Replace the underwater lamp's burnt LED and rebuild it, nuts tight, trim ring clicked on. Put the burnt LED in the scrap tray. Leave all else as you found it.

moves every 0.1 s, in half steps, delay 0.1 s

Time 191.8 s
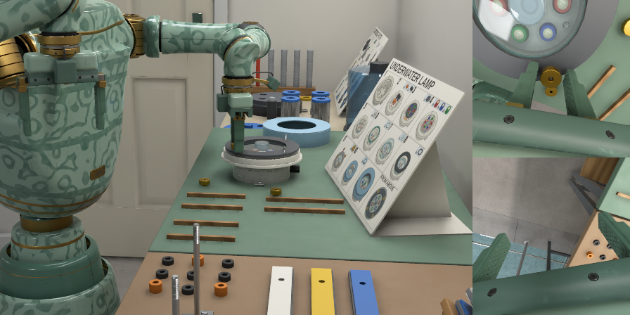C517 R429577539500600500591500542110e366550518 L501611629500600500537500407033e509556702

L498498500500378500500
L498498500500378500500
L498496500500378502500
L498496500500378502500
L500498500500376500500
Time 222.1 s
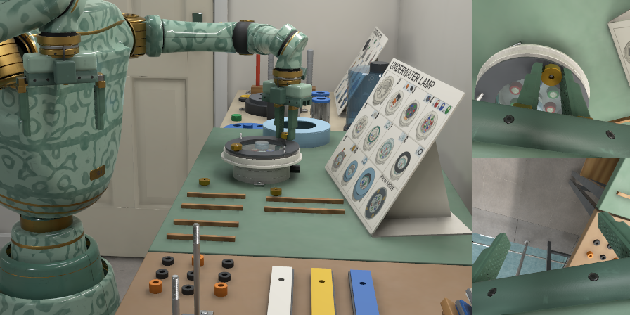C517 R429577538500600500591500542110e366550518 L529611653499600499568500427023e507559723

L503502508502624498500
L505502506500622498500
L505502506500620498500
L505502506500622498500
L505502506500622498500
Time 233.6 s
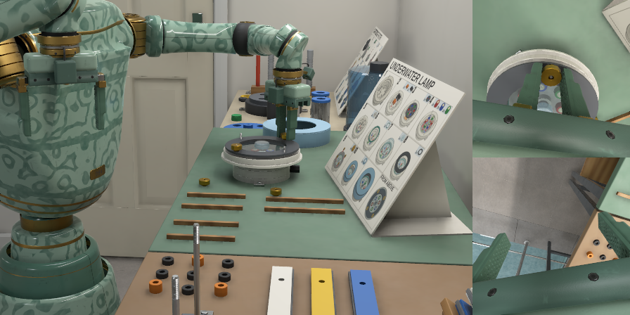C517 R429577539500600500591500542110e366550518 L530611653500600500540500408024e507562722

L500498502500624498500
L498498504500622500500
L498498504500622500500
L500498504498622500500
L500498504498622500500
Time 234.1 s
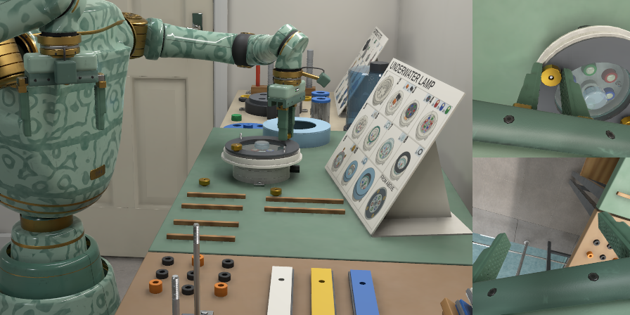C517 R429577538500600500591500542110e366550518 L530611653500600500444500417024e507568721

L500500504500622498500
L500500504500622498500
L500500504500616500510
L501500506500572500500
L498500502500528500500
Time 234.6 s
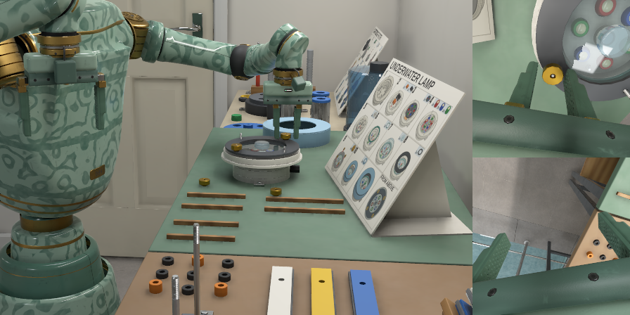C517 R429577539500600500591500542110e366550518 L530611654500600500401500512033e505576719

hold
L498498498500492500500
L498500500500450500500
L498500500500404500500
L498498500500382500500
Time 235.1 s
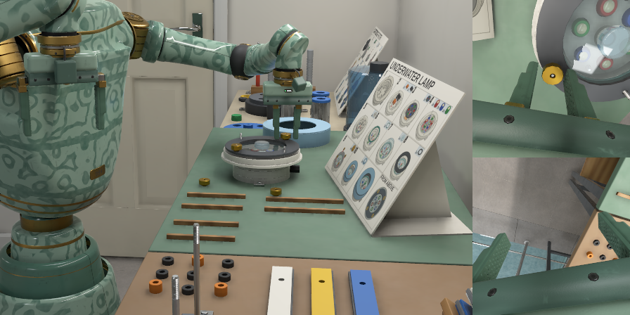C517 R429577539500600500591500542110e366550518 L530611653500600500402500479033e506573720

L500498500500378500500
L500498500500378500500e505474506
L498498500500378500500
L498498500500378500500
L498496500500378500500
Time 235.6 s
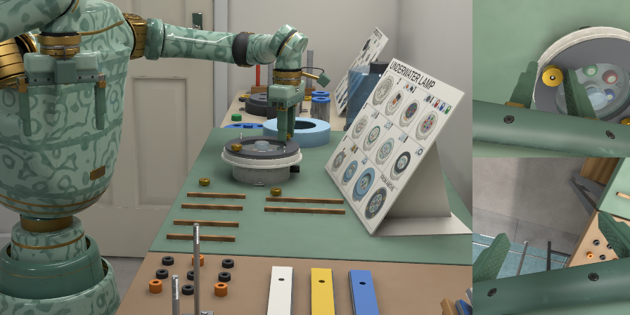C517 R429577539500600500591500542110e366550518 L530611653500600500466500406033e507567722

L498498500500378500500
L500498500500378500500
L500498500500376500500
L498498500498376500500
L498500500498378500500
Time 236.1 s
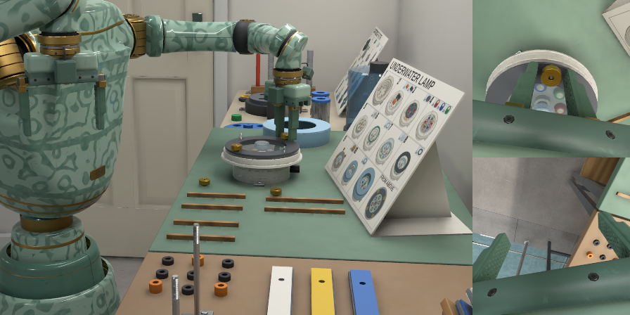C517 R429577539500600500591500542110e366550518 L530611653500600500578500437033e507557723

L498500500500378502500
L500498500500378502500
L500498500500378500500
L498498500500378500500
L498498500500378502500
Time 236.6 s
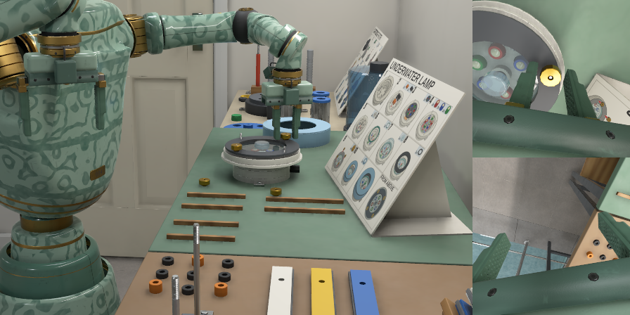C517 R429577539500600500591500542110e366550518 L530611653500600500591500542033e507550723

L500498500500378502500
L500498500500378500500
L498498500500378500500
L498498500500378500500
L498498500500378500500
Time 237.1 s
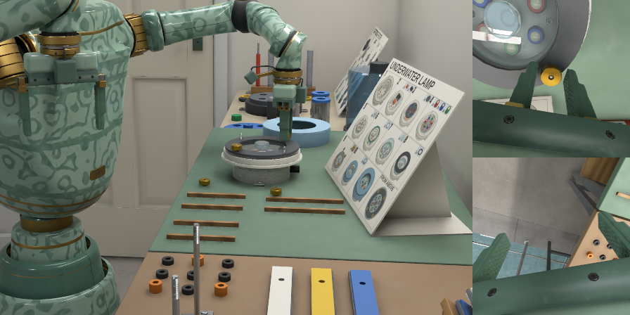C517 R429577539500600500591500542110e366550518 L530611653500600500502500600033e506543721

L498498500500386500478
L498498500500428500500
hold
hold
hold
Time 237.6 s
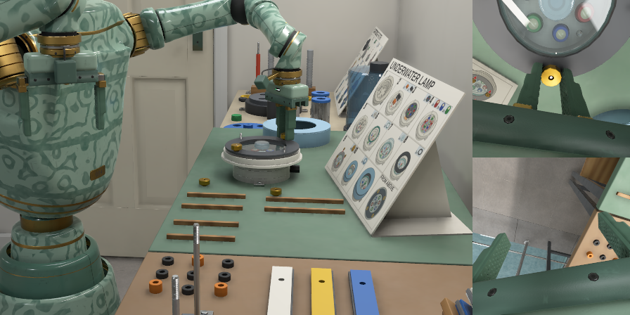C517 R429577539500600500591500542110e366550518 L530611653500600500449500586023e506539720

hold
L500500502500550500500
L500500502498598500500
L500500502498620500500
L500500502500622500500
L500500502500624500500
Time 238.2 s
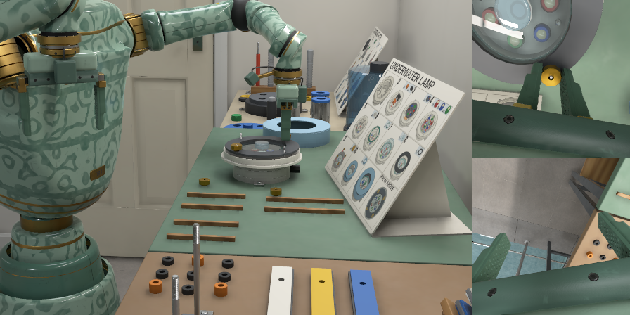C517 R429577539500600500591500542110e366550518 L530611653500600500526500597023e506545722

L500500502500624500500
L500500502498624498500
L500500502498622498500
L500500502500622500500
L500500502500624500500
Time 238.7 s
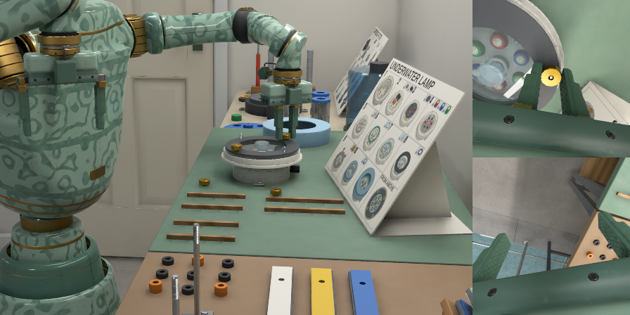C517 R429577539500600500591500542110e366550518 L530611653500600500598500519023e507553723

L500500502500624500500
L500500502500622498500
L500500502500622498500
L500500502500622498500
L500500502500622498500
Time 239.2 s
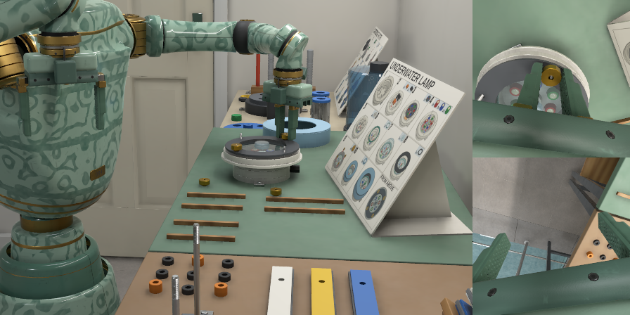C517 R429577539500600500591500542110e366550518 L530611653500600500559500419023e507560722

L498500502500622498500
L498500502500622500500
L498500504500622500500
L498500504500624500500
L498500504500624500500
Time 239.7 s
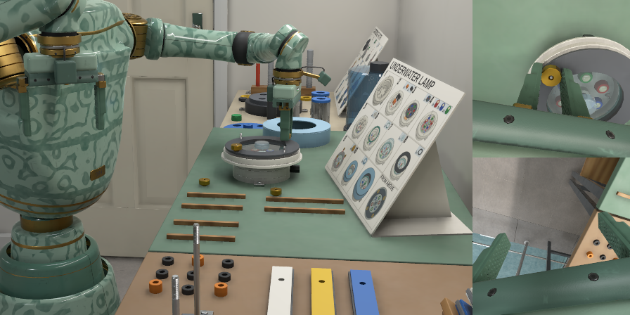C517 R429577538500600500591500542110e366550518 L530611653500600500453500411023e507568721

L500500504500624500500
L501500506500622500500
L501500506500622500500
L501500506500616500510
L501500506500572500500
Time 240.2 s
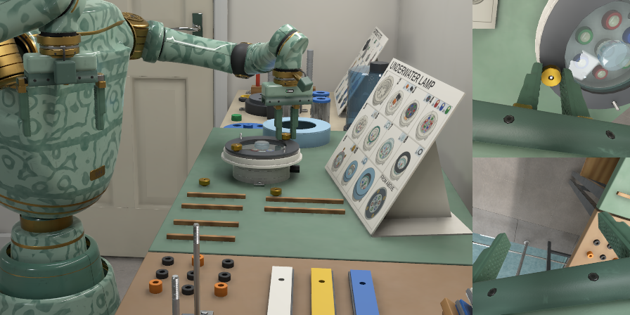C517 R429577538500600500591500542110e366550518 L530611653500600500400500501031e506576719

L498500504500528500500
hold
L498498498500492500500
L500498500500450500500
L500500502500404500500
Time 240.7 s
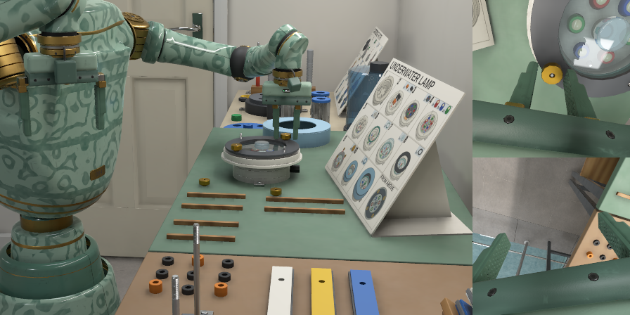C517 R429577539500600500591500542110e366550518 L530611653500600500400500499033e506575719

L498498500500382500500
L498498500500378500500
L500498500498378500500
L500498500498378500500
L498498500500378500500
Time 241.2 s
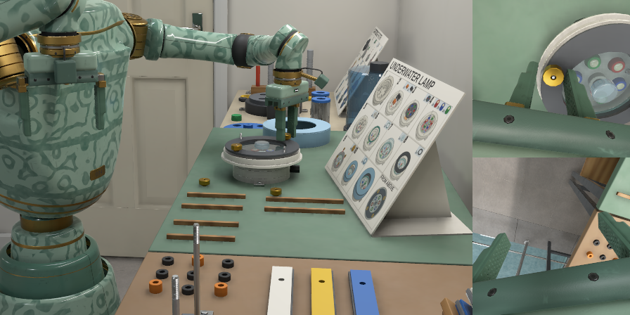C517 R429577539500600500591500542110e366550518 L530611653500600500456500410033e507566722

L498498500500378500500
L498498500500378500500
L500498500500378500500
L500498500500378500500
L498498500500378502500
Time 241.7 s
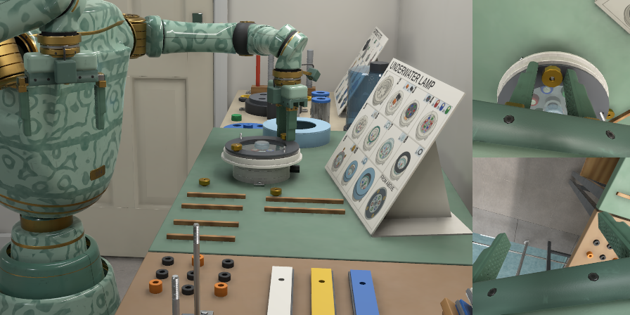C517 R429577539500600500591500542110e366550518 L530611653500600500561500421033e507558723

L498498500500378502500
L500498500500378500500
L500498500500378500500
L498498500500378500500
L498498498500378500500
